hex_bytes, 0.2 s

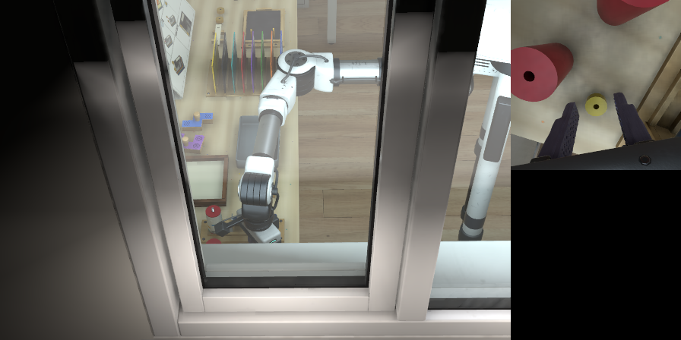R -72 1409 1054, -1 100 -1, -55 0 84, 42. Base. Camera 1433, -4 73 68, 100 6 0

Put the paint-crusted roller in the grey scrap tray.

81D8516CB7D293D8409E5800800800
